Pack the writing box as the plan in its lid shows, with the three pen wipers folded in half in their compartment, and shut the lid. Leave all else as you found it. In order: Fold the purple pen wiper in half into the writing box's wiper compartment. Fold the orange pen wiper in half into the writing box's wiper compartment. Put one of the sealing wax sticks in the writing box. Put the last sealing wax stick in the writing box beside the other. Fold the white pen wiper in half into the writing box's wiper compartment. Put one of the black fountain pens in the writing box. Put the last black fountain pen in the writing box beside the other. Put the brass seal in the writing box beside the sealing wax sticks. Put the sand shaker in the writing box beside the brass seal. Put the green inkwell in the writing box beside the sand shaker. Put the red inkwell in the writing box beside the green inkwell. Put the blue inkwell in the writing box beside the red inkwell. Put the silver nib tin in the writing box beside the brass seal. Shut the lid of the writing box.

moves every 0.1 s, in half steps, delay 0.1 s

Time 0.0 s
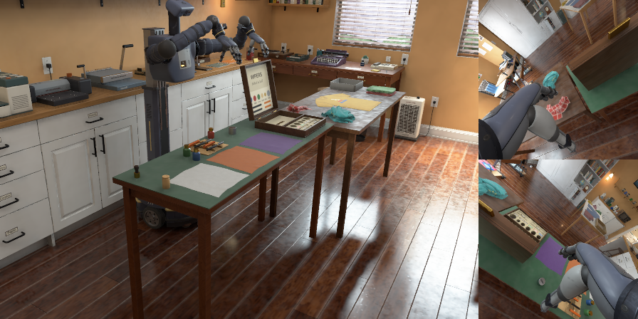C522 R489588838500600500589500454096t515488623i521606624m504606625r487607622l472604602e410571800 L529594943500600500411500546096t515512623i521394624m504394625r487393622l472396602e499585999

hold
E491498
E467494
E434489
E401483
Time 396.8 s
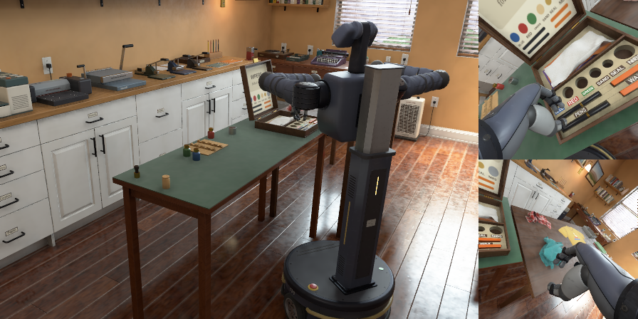C522 R669632847496598517477483596039t515520624i524574626m507574625r490540566l479539559e744594770 L585658812516598489584480449021t515471625i524435626m506435625r490460566l479461559e533599756

L427480453506496507500
L427484453504494506500t500501500m500499500
L428488454502494505500
L429492452501494507500i500499500
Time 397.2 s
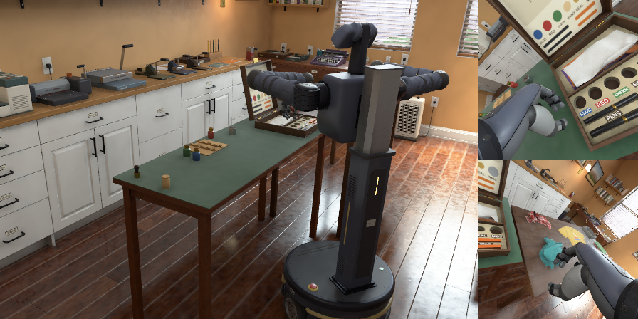C522 R669632847496598517477482596039t515520624i524574626m507574625r490540566l479539559e744595770 L569654802512599493586486452022t514472625i524435626m506434625r490460566l479461560e519596747

L428494449501494507500e443490450
L424494448502494505500t501501500m500499500e444488443
L423494445501494503500e440488433
L422496443501494503500i500499500m500499500
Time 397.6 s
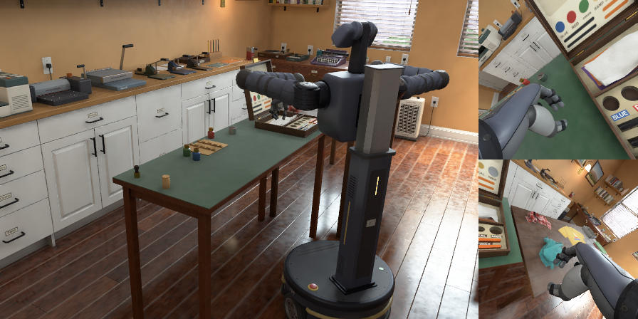C522 R669632847496598517477483596039t515520624i524574626m507574625r490540566l479539559e744594770 L553653791509600496589490455024t515473625i524434626m506433625r490460566l479461560e506594734

L421496440500494504500
L420496437500494504500t500501500m500499500
L418494437500494504500
L417496436500492504500i500499500e460496406
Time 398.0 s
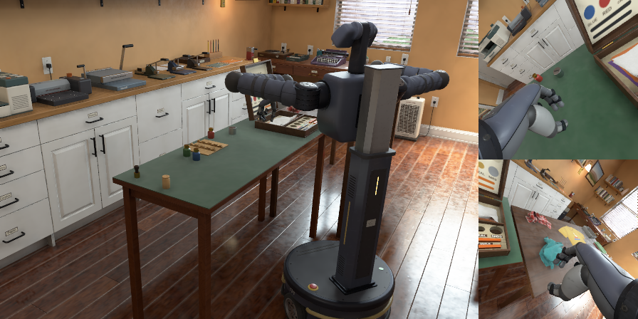C522 R669632847496598517477482596039t515520624i524574626m507574625r490540566l479539559e744594770 L536652778506600497591493459026t515474625i524433626m506432625r490460566l479461560e495594716

L417496434500492504500e462494396
L418496432501492503500t500501500m500499500
L416496431501492503500
L414498431501492503500i500499500
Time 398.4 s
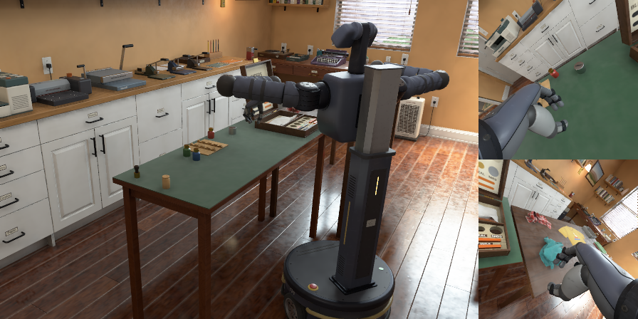C522 R669632847496598517477482596039t515520624i524574626m507574625r490540566l479539559e744595770 L518651764504600498593495465027t515474625i524432626m506432625r490460566l479461560e489594693

L414498431500492504500
L417498430500492504500t500501500
L419498430501492503500
L419500430501492503500
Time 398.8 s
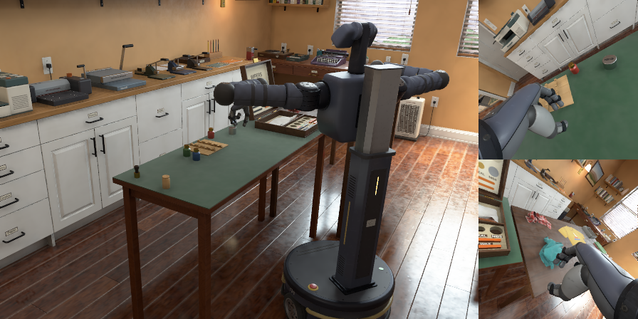C522 R669632847496598517477482596039t515520624i524574626m507574625r490540566l479539559e744595770 L500651749502600499595498470028t515475625i524431626m506431625r490460566l479461560e489598668

L419500430499492502500
L419498430498492504500m500499500
L421498431500492504500
L423500432501490503500
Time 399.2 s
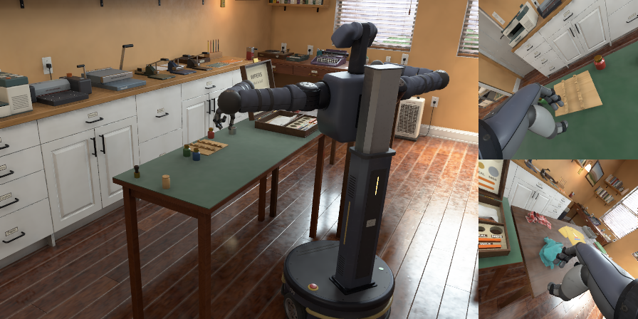C522 R669632847496598517477482596039t515520624i524574626m507574625r490540566l479539559e744595770 L483651734500600499597499476029t515475625i524431626m506431625r490460566l479461560e495600648

L423500432501490503500e538516432
L422500429501490503500t500501500i500499500e538518436
L421500427501490503500e538514442
L421500425501490503500e536508452
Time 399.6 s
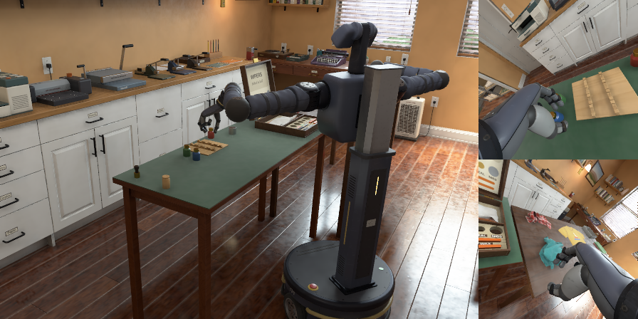C522 R669632847496598517477482596039t515520624i524574626m507574625r490540566l479539559e744595770 L466651719499600500598501483030t515476625i524430626m506431625r490460566l479461560e503603634

L421500425500488504500e532512461
L419500424500488504500
L419502424499488502500
L421502425499488502500
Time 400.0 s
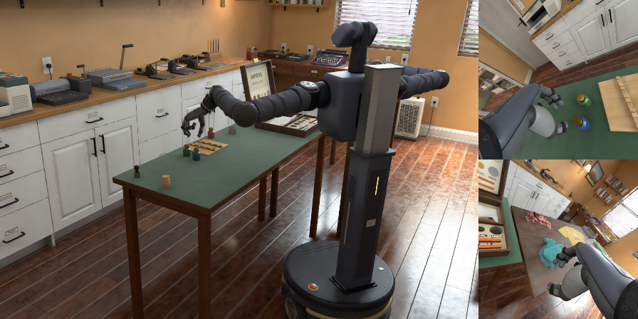C522 R669632847496598517477482596039t515520624i524574626m507574625r490540566l479539559e744594770 L449651703498600500600502491030t515476625i524430626m506431625r490460566l479461560e509605627

L423502426500488504500
L425500426500490504500e512506488
L427502427499490502500e503508497
L430502431499488502500t500501500m500499500e499508502
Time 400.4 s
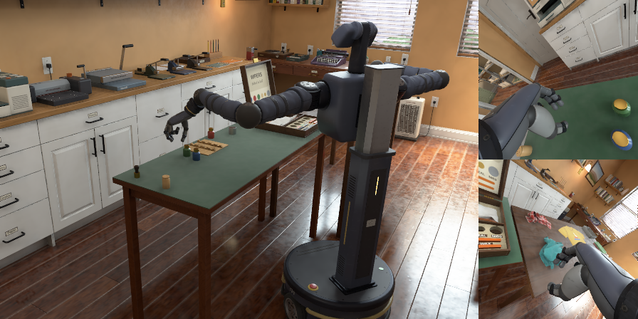C522 R669632847496598517477483596039t515520624i524574626m507574625r490540566l479539559e744594770 L432651687496600500600504499030t515476625i524430626m506430625r490460566l479461560e511606625

L432502436499490502500
L434502437499490502500
L437502440501490503500
L442502442501492503500
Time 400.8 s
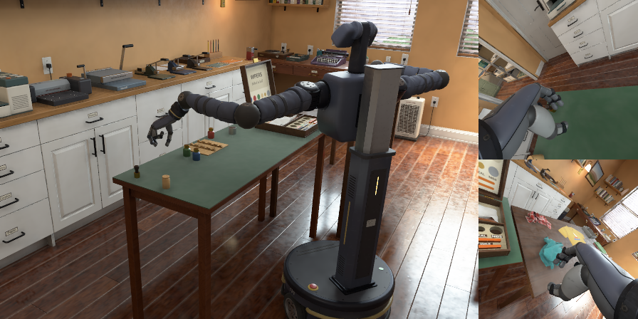C522 R669632847496598517477482596039t515520624i524574626m507574625r490540566l479539559e744594770 L418652673496600499600504506032t515477625i524430626m506430625r490460566l479461560e510605627

L447506447499492502500
L450510450499492502500
L452514455499494502500
L455516457500494500500
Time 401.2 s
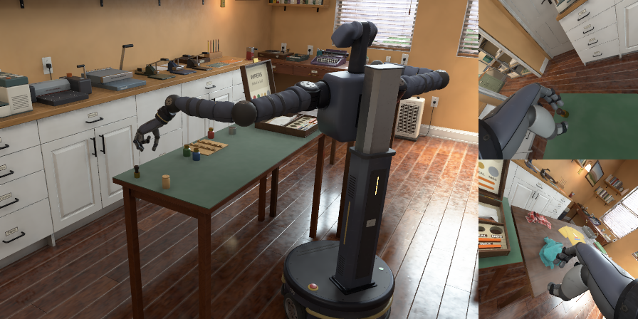C522 R669632847496598517477482596039t515520624i524574626m507574625r490540566l479539559e744594770 L407654662495600499599505511032t515477625i524430626m506430625r490460566l479461560e506604630

L462518462500494500500e484502522
L470516469499496502500e485508520
L478510480499498502500e489506515
L488504488499498502500e494500508
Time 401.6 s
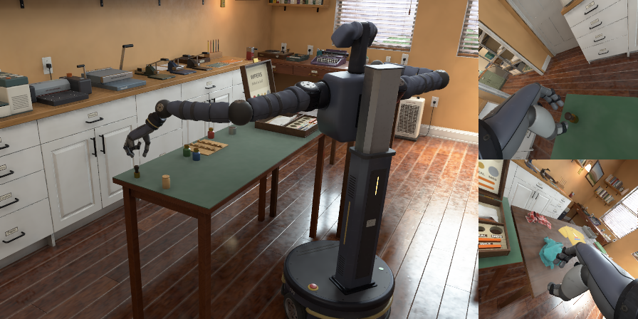C522 R669631847496598517477482596039t515520624i524574626m507574625r490540566l479539559e744594770 L400657656496600499599505514032t515477625i524430626m506430625r490460566l479461560e503605635

Le497496501
hold
hold
hold
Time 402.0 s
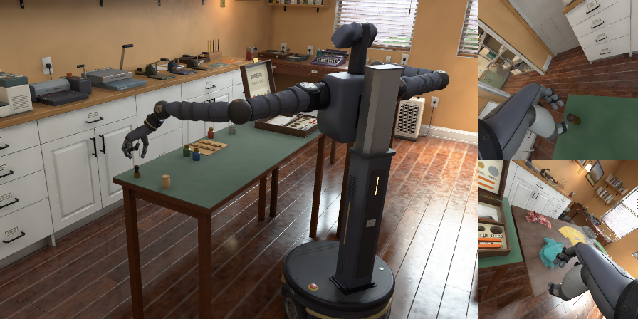C522 R669632847496598517477482596039t515520624i524574626m507574625r490540566l479539559e744595770 L400657655495600499599505515032t515477625i524430626m506430625r490460566l479461560e503604635

L498506499501500498500i500499500
L498510499t500501500m500499500
L496518498502500496500
L495526496502500494500
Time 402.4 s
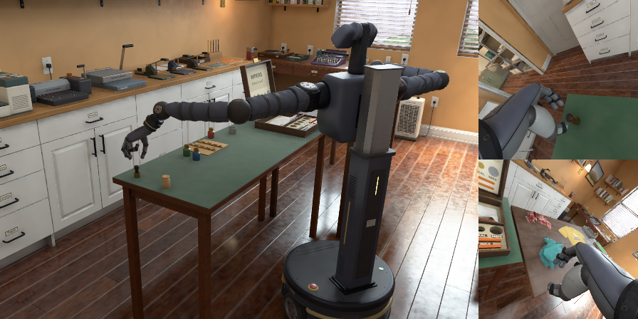C522 R669632847496598517477482596039t515520624i524574626m507574625r490540566l479539559e744595770 L399660655497600499599503515033t515477625i524429626m506429625r490460566l479461560e502604636

L496530498502500494500
L498530499500500496500
L498528499
L500526500
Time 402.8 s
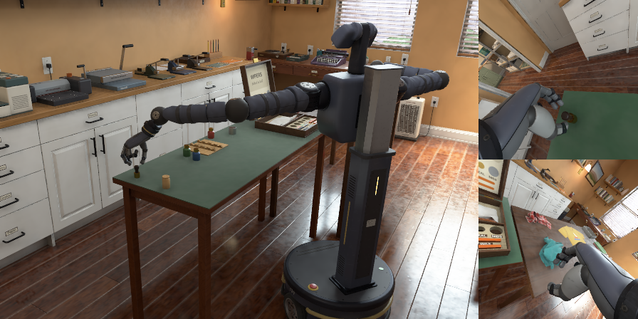C522 R669632847496598517477482596039t515520624i524574626m507574625r490540566l479539559e744595770 L399666655500600500599500515033t515478625i524429626m506429625r490460566l479461560e500604639

L501522498
L500516500
L500510500
hold
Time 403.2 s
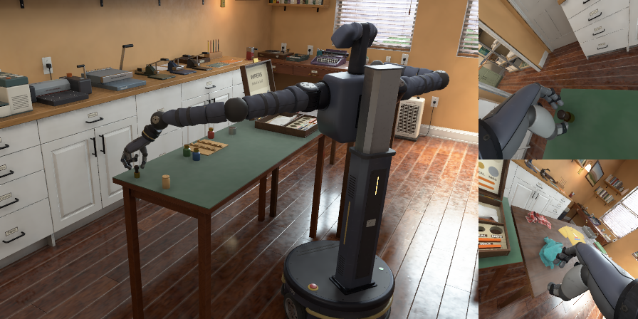C522 R669632847496598517477482596039t515520624i524574626m507574625r490540566l479539559e744595770 L399670655500600500599500515033t515478625i524429626m506429625r490460566l479461560e499604640

hold
L500500500
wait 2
Lt500495500i500505500m500504500
Lt500494500i500506500m500505500
Lt500494500i500506500m500505500
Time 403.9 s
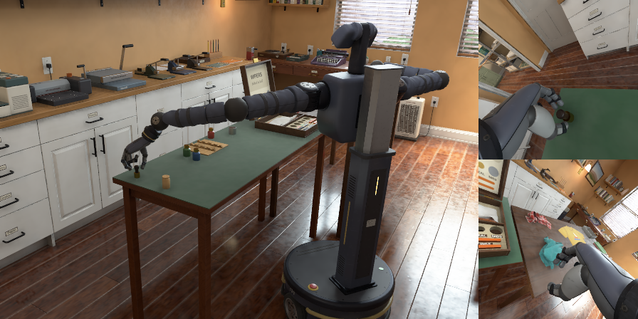C522 R669632847496598517477482596039t515520624i524574626m507574625r490540566l479539559e744595770 L399670655500600500599500515029t515475625i524432626m506431625r490460566l479461560e499604640

Lt500495500i499506500m500505500
Lt500495500i499506500m500505500
Lt500495500i500507500m500505500
Lt500500499i500502500m500505500
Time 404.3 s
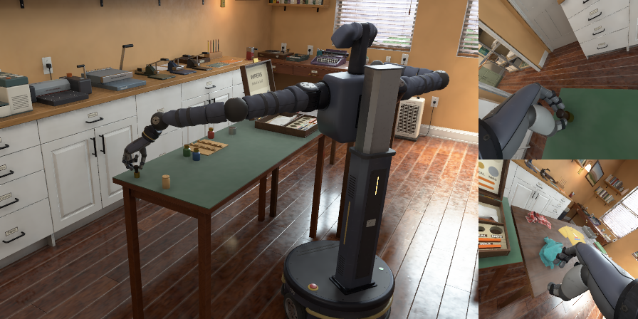C522 R669632847496598517477482596039t515520624i524574626m507574625r490540566l479539559e744595770 L399670655500600500599500515017t515470625i524439626m506437626r490460566l479461560e499604640

Li500501499m500505500
Lt501497499i499502499m500501500
Lt501491499i499506499m500501499l500500499
Lt501486497i499508498m500503498r500500497l501500497
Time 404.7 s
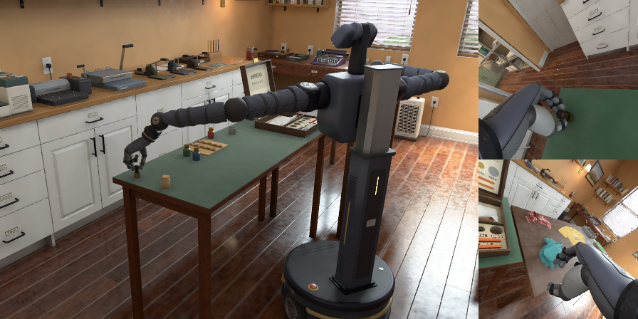C522 R669632847496598517477482596039t515520624i524574626m507574625r490540566l479539559e744595770 L399670655500600500599500515016t515471624i524440626m506440626r490460566l479461560e499604640

hold
Lm500504498r500500497l501499497
Lr500500497l501500497
Lt502488497l500500498
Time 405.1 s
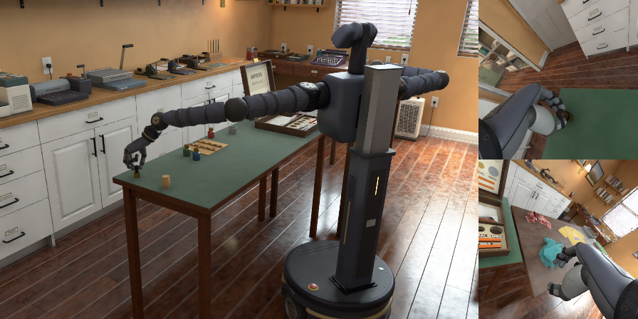C522 R669632847496598517477482596039t515520624i524574626m507574625r490540566l479539559e744595770 L399670655500600500599500515013t514469625i524441626m507440625r490460562l479460556e499604640

Lm499505498r500500497l500500498
Lr500500497l500500498
Li498508498l500499498
Lt502487496r500499498l500499498
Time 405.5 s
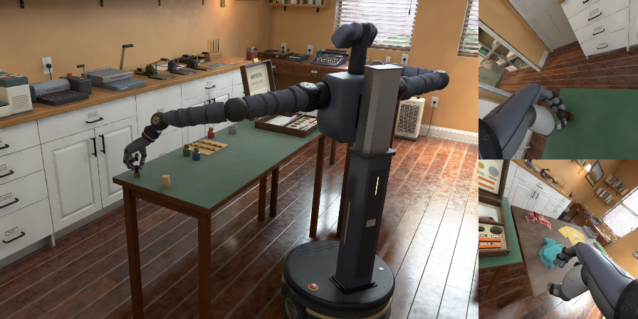C522 R669632847496598517477482596039t515520624i524574626m507574625r490540566l479539559e744595770 L399670655500600500599500515013t514469625i524441626m506441625r490460559l479460553e499604640

Li498508497
L500498500i499509497r500499499l500499499
L500496500t502487496r499499499l500499499
L500492500503500499500t502486496i498509497
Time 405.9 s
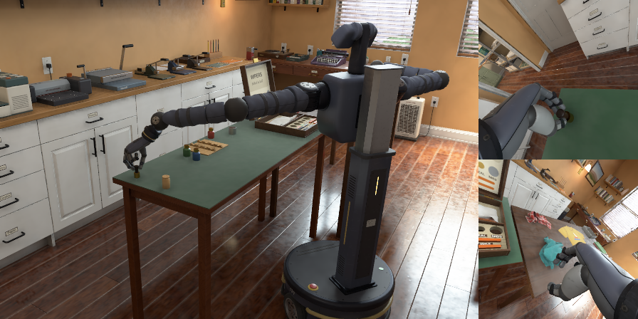C522 R669632847496598517477482596039t515520624i524574626m507574625r490540566l479539559e744595770 L399670655500600500599500515013t514469624i525441626m506441625r490459557l478459551e499604640

L502486501r500499499
L502480501i497510497m500505498r500498499
L504474502t503486496
L507472503500502500500
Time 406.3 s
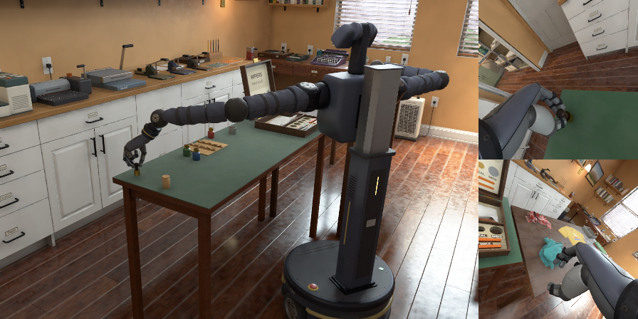C522 R669632847496598517477482596039t515520624i524574626m507574625r490540566l479539559e744595770 L399666655500600501599500515012t514468624i524440627m506441625r490457556l478458551e500604639

L508474506
L508480506500502500500
L505486504500502500500
hold
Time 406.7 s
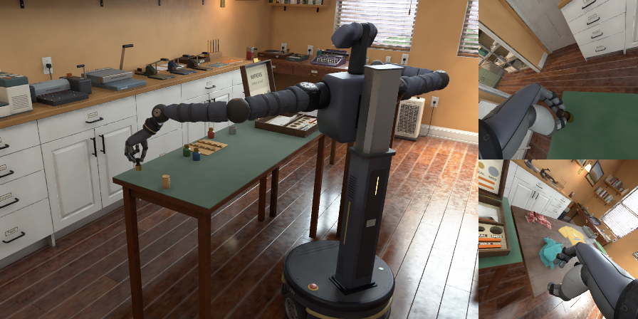C522 R669632847496598517477482596039t515520624i524574626m507574625r490540566l479539559e744595770 L401662656500600501599500513012t514468624i524440627m506441625r490457556l478458551e502604636

L502498501
hold
hold
L506496502
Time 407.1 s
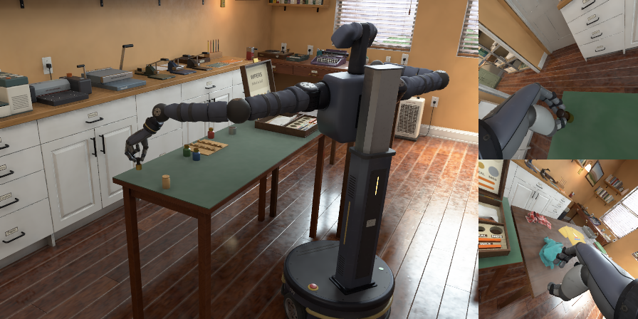C522 R669632847496598517477482596039t515520624i524574626m507574625r490540566l479539559e744595770 L401662656500600501599500513012t514468624i524440627m506441625r490457556l478458551e502604636

L512492507500502500500
L522486514500506500500e512508481
L534480521500508500500e521508472
L544476530500508500500e524508469
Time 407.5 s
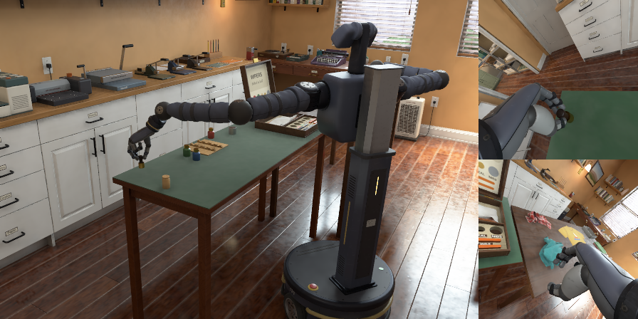C522 R669632847496598517477482596039t515520624i524574626m507574625r490540566l479539559e744594770 L405659659500600501600500510012t514468624i524440627m506441625r490457556l478458551e505605632

L549474532498510499500
L553472538500510500500
L555476539500512500500
L556478542500512500500
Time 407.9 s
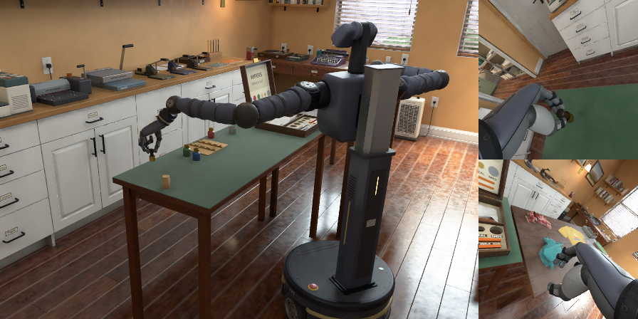C522 R669632847496598517477482596039t515520624i524574626m507574625r490540566l479539559e744594770 L416654667499600500600501502012t514468624i524440627m506441625r490457556l478458551e510606626

L556482542498512499500
L560488543501514498500e519504482
L561494546501514498500e521506481
L565494547501514498500e517508486
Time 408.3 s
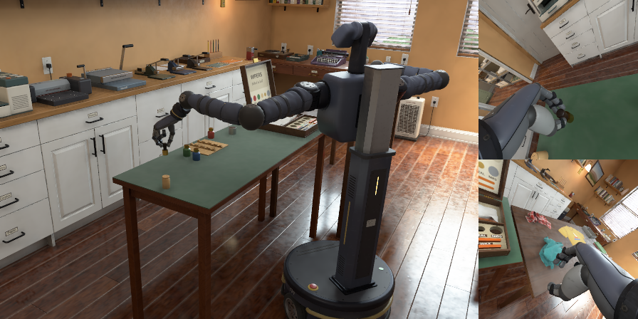C522 R669632847496598517477483596039t515520624i524574626m507574625r490540566l479539559e744594770 L429651676500600500600500493012t514468624i524440627m506441625r490457556l478458551e515606621

L566494550501516498500
L569496552501518498500
L571498552500518500500
L574496556500518500500t501486496i498511496m500504498e510504491
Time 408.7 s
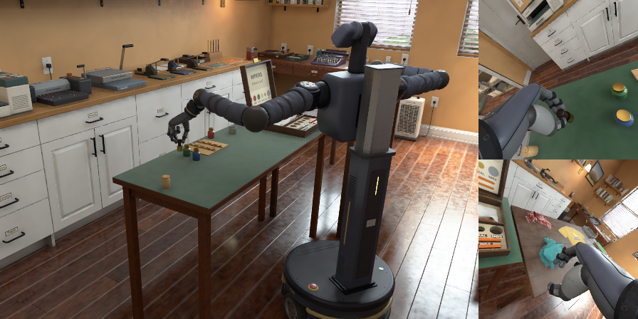C522 R669632847496598517477482596039t515520624i524574626m507574625r490540566l479539559e744594770 L443650687499600500598500481012t514468624i524440627m506441625r490457556l478458551e518606618

L575496558501518498500e503504497
L577496559501518498500e499504502
L579496560501520498500
L580498563500520500500
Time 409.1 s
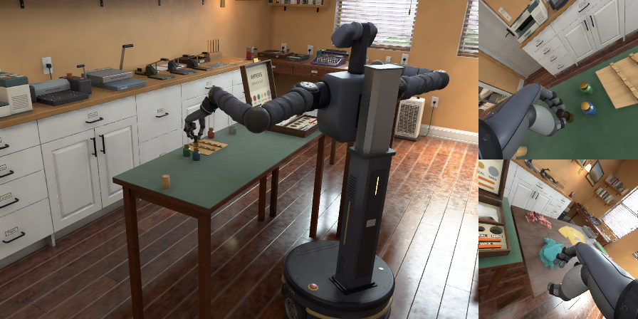C522 R669632847496598517477482596039t515520624i524574626m507574625r490540566l479539559e744594770 L460650699500600500595500467012t513469624i524441626m506441625r490457556l478458551e519607618

L580498563500520500500
L579498564501522498500e480496515
L580498567501522498500e473498521
L580498567501522498500t504486496e468496530
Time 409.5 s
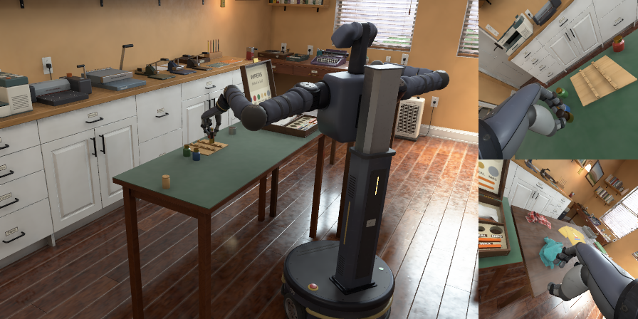C522 R669632847496598517477482596039t515520624i524574626m507574625r490540566l479539559e744595770 L477649713500600500588500453012t513469624i524441626m506441625r490457556l478458551e514606622

L580496567500520500500e460492542
L577498568500520500500e455490550
L579500569501522498500e452490560
L577500570499522497500e447486567
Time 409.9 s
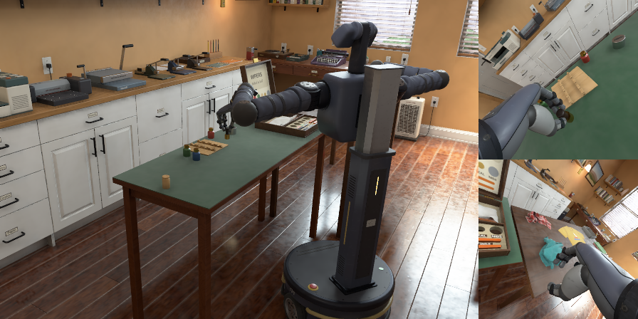C522 R669632847496598517477482596039t515520624i524574626m507574625r490540566l479539559e744594770 L494649728500600500580500440012t514469624i524441626m506441625r490457556l478458551e505604632

L575498569500522500500e449484578
L574498571500520500500e449484587
L571498572501520498500
L570498571500520500500
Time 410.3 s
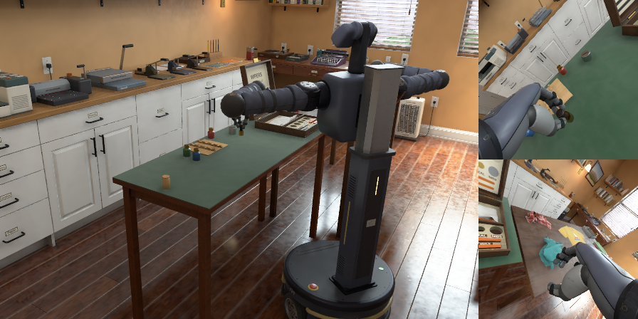C522 R669632847496598517477482596039t515520624i524574626m507574625r490540566l479539559e744594770 L509649743500600500570500429012t514469624i524441626m506441625r490457556l478458551e494600650

L568500570500520500500
L567500572500522500500
L566500574501522498500
L568500575501520498500
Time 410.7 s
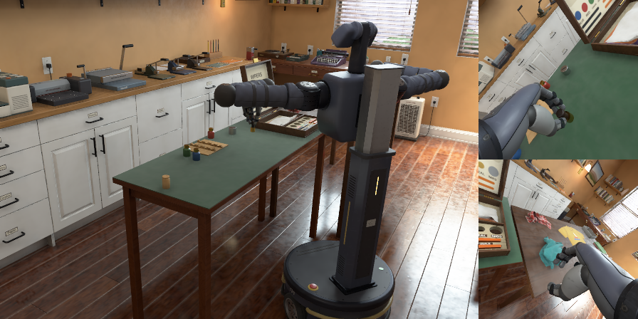C522 R669632847496598517477482596039t515520624i524574626m507574625r490540566l479539559e744594770 L524649758500600499558500418012t514469624i524441626m506441625r490457556l478458551e488596674

L567498577500520500500
L567500577502522501500e506484607
L567502577503522499500
L566500579501522498500
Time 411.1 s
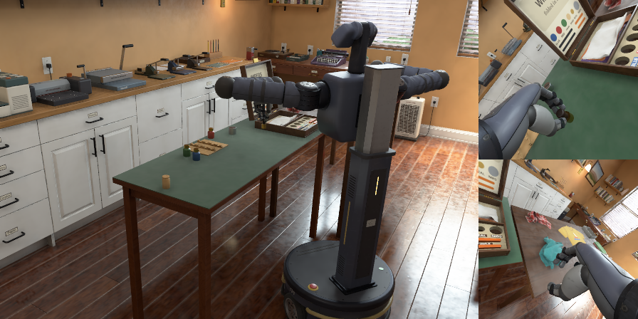C522 R669632847496598517477482596039t515520624i524574626m507574625r490540566l479539559e744594770 L538649775500600500545500411012t514469624i524441626m506441625r490457556l478458551e489593698

L568500579500522500500
L566500579500522500500e532494592
L566502579502522501500e535492585
L565500578503522499500
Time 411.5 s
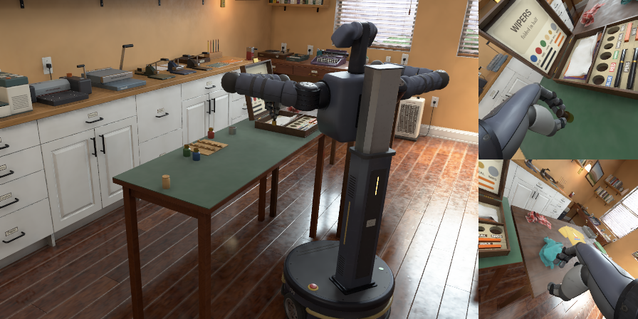C522 R669632847496598517477482596039t515520624i524574626m507574625r490540566l479539559e744595770 L552650792500600499529500404012t514469624i524441626m506441625r490457556l478458551e496592718

L563502577503520499500i497512496
L560502578500520500500
L558502577500520500500
L557502575503520499500e550498561
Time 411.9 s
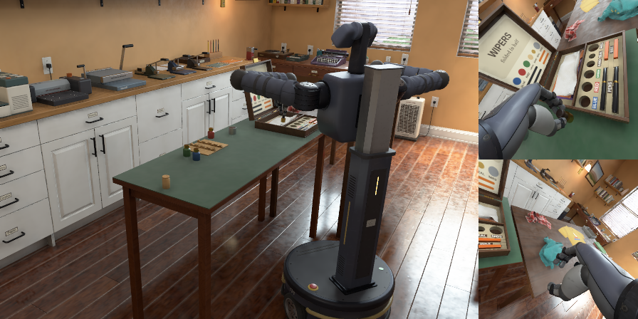C522 R669632847496598517477482596039t515520624i524574626m507574625r490540566l479539559e744594770 L566650808500600499515499401012t514469624i524441626m506441625r490457556l478458551e506593734

L553502573503518499500e552500557
L550500571502516501500e551506553
L548502571502516501500e553508549
L546504570503516499500
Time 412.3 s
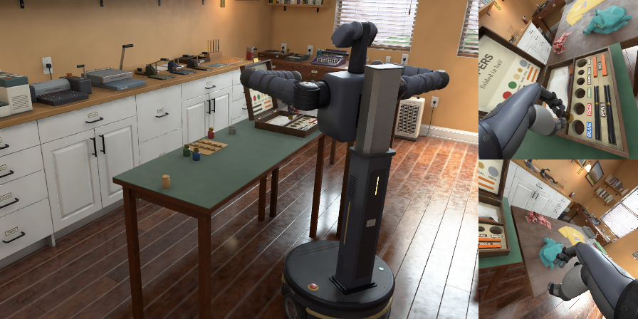C522 R669632847496598517477482596039t515520624i524574626m507574625r490540566l479539559e744594770 L577651824499600500502500400012t514469624i524441626m506441625r490457556l478458551e518594746

L542504568501514498500
L541504568500514500500
L541506568502514501500
L540508565503514499500
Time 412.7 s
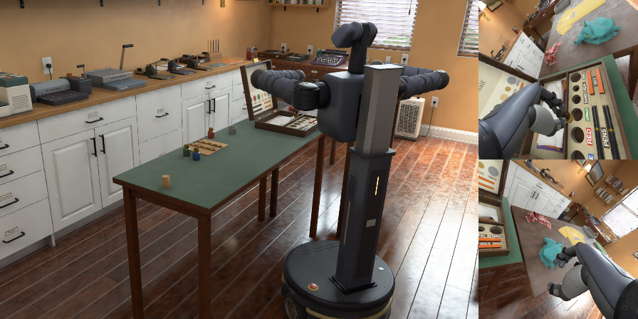C522 R669632847496598517477482596039t515520624i524574626m507574625r490540566l479539559e744594770 L587652839500600499491499400013t514469624i524441626m506441625r490457556l478458551e530597754

L537510561503512499500
L532510557502510501500i498512495m500503499
L527510549502508501500
L514506528
